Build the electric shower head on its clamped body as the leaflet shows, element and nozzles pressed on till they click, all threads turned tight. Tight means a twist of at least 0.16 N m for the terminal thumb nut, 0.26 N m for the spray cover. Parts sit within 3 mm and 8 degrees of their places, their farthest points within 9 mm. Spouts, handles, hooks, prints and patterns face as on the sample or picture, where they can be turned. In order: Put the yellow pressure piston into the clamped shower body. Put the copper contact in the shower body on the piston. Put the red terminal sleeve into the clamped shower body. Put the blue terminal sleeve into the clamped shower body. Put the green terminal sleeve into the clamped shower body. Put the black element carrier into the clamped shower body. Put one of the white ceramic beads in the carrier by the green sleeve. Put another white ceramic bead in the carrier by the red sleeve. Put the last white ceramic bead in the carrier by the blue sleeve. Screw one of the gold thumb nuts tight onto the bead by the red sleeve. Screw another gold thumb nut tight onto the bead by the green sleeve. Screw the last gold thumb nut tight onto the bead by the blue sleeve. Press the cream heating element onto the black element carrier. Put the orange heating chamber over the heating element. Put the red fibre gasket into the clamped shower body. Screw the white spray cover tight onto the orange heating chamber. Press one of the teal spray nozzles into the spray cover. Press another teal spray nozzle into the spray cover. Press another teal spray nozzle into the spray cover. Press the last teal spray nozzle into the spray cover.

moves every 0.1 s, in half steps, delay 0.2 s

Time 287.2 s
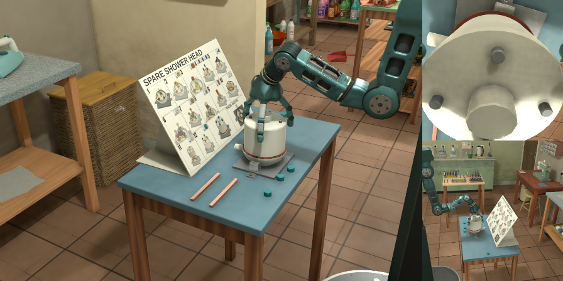C529 R535659563501600500569499427140t500421653i568539653m432539652e605622525

Rt500505500i496498500m505497500
hold
Ri496498500m505497500
Rt500502500i496498500m504497500
Rt500502500i496498500m505497500
Rt500502500i496498500m505497500
Rt500503500i496498500m501500500
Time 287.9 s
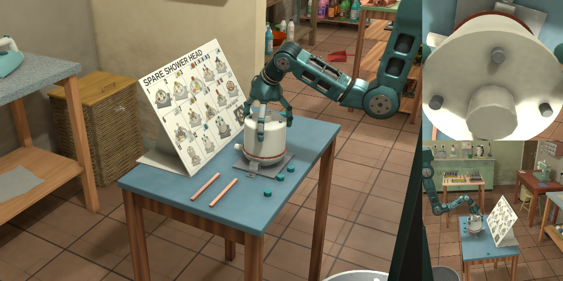C529 R535659563500600500569500427126t500427653i562536653m439535652e605622525

Rt500503500i501500500
Rt500501500i499500500m501499501
Rt500502500i494497501m507496501
Rt500506501i489494501m512493501
Rt500509501i487492501m515491501
R500500500500518500500
R500500500500550500500
R498500501500574500500
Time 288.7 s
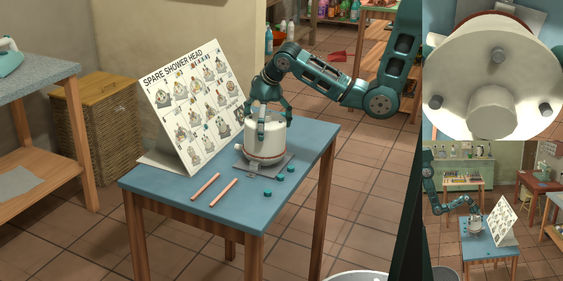C529 R535659563500600500568500427120t500430653i559534653m441534652e604622525

R500500500500582500500
R500500500502584499500
R500500500502584499500
R501500502500584500500
R501500502500584500500
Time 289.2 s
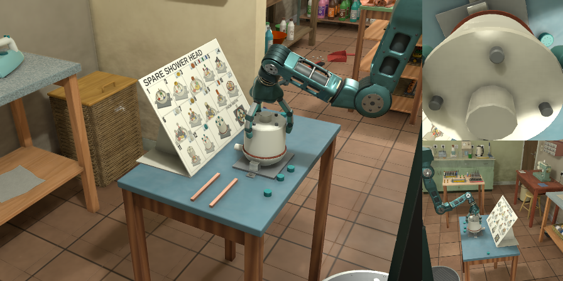C529 R535659562500600500507500400121t500430653i559534653m441534652e596620526

R500500503500568500500
R500500503500536500500
R501500502
hold
hold
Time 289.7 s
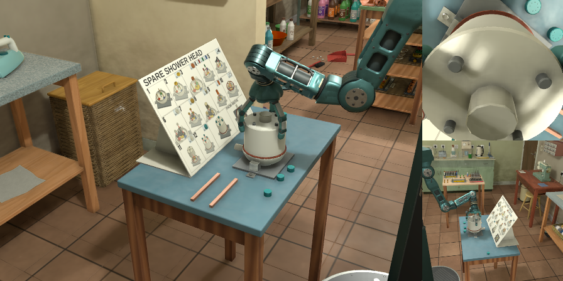C529 R535659563500600500457500410120t500430653i559534652m441534652e589618528

Rt500504501i494497501m507496501
Rt500501500i500500501m500500501
Rt500499500i501500500m499500500
Rt500498500i501501500m499501500
Rt500497500i501501500m499501500
Rt500497500i502501500m498501500
Rt500493500i507504500m493504500
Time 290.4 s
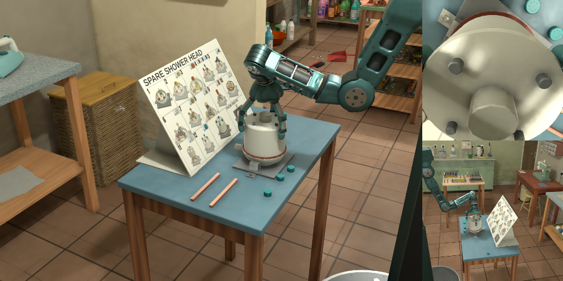C529 R535659563500600500456500410126t500428653i561535653m439535652e589618528

hold
Rt500497500m496502500
hold
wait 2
R500500500500482500500
R500500500500450500500
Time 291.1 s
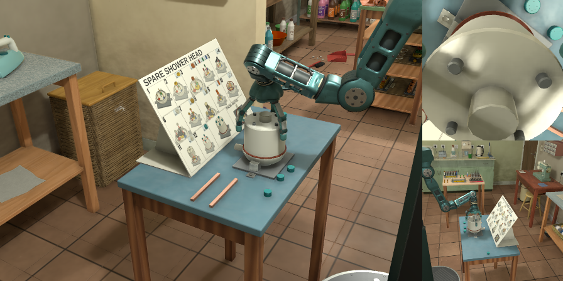C529 R535659563500600500456500410140t500421653i568539653m432539652e589618528

R502500499500426500500
R502498499500418500500
R500498500501436502500
R501500502501468502500
hold
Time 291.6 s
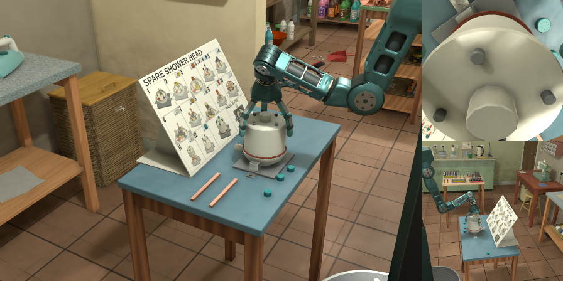C529 R535659563500600500507500400140t500421653i568539653m432539652e597620526

hold
hold
Rt500505500i496498500m504498500
hold
Rt500504500i496498500m504498500
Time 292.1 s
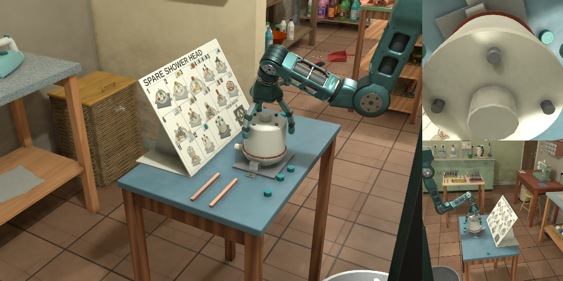C529 R535659563500600500515500401140t500422653i568539653m432539653e598621526

Rt500502500i496498500m504498500
Ri496498500m504498500
Rt500502500i496498500m504498500
Rt500503500i496498500m504498500
Rt500503500i500500499m499500500
Rt500500499i499500500m501500500
Rt500506501i490494502m511494502
Rt500513501i480488501m521488501
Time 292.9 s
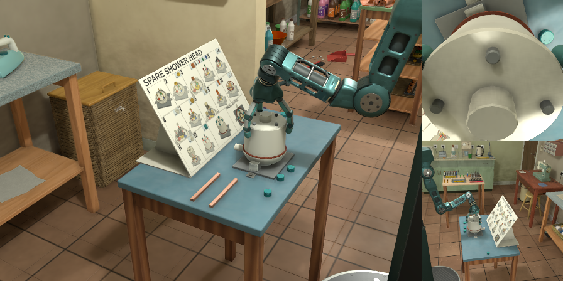C529 R535659563500600500515500401124t500429652i561535652m439535652e598621526

Rt500519501i473485500m528484500
R500500500500518500500t500519501
R500500500500552500500
R500500500500576500500
R498500501500586500500
R498500501502572499500m526485500
R500500500502540499500
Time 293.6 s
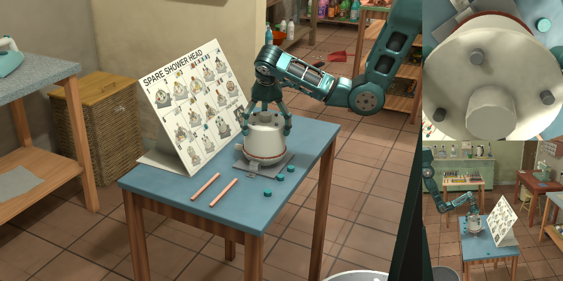C529 R535659563500600500479500402119t500431653i558534653m441534653e591619527

R501500502500518500500
hold
hold
R500500500500474500500
R500500500500438500500
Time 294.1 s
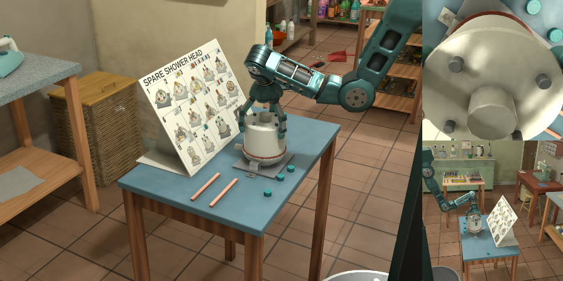C529 R535659563500600500459500409120t500431653i558534653m441534653e589618528

R500500500500420500500
R501500502500422500500
R500500500500450500500
hold
R498500501
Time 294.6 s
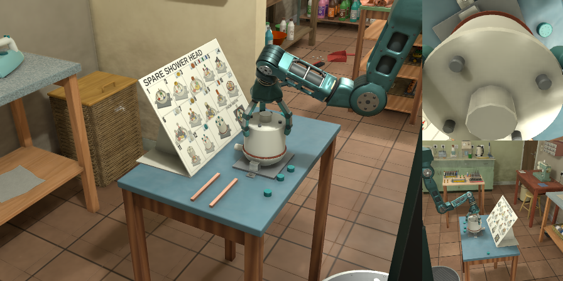C529 R535659563500600500514500401120t500431653i558534653m441534653e598621526

hold
Rt500514502i481489501m519489501
Rt500505501i494496501m506496501
Rt500499500i501500500m499500500
Rt500499500
Rt500498500i501501500m499501500
R500500500t500498500i501501500m498501500
Rt500495500i504503500m495503500
Rt500493500i508504500m494504500
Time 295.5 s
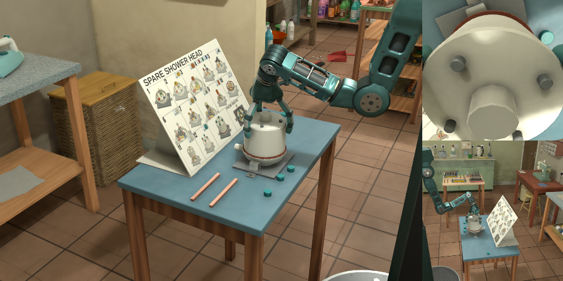C529 R535659563500600500516500401126t500428653i561535652m439535653e598621526

Rt500495500i506503500
hold
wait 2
R500498500
R500490500
R500478500
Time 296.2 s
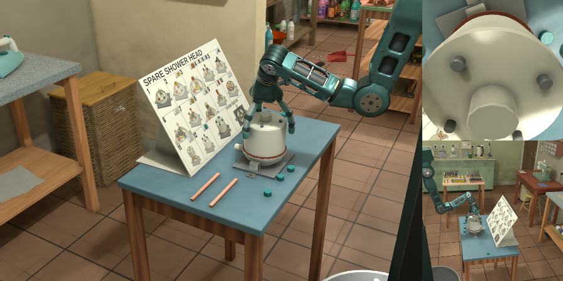C529 R535659563500600500516500401140t500421653i568539652m432539653e598621526

R500462500
R501452502
R505458509
R511472517
R518488524
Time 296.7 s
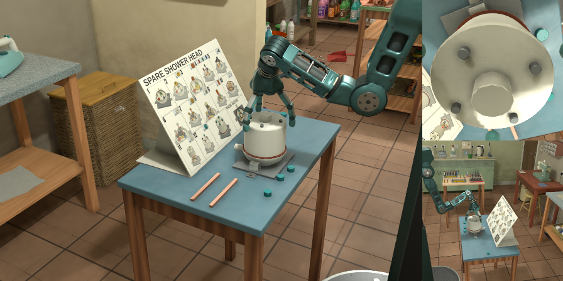C529 R535650563500600500516500401140t500421653i568539652m432539653e595620527

R522500529
R518512521
R508516509
R501512502
hold
